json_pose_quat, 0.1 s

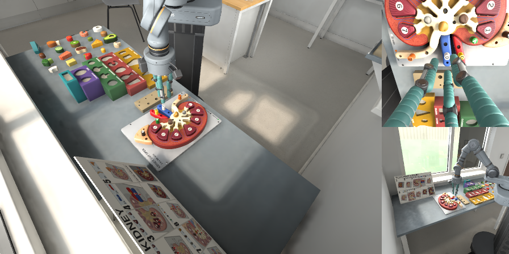R 525 -3 103, -1 1 -100, 100 2 -1, 28. Base. Camera 1079 135 653, -60 -2 -80, -10 99 4
{"arm": {"position": [0.525, -0.003, 0.103], "rotation": [0.004, -0.701, -0.713, 0.000], "gripper": 0.028}, "base": [0.000, 0.000, 0.000]}

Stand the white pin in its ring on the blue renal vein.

{"arm": {"position": [0.539, 0.034, 0.129], "gripper": 0.068}}
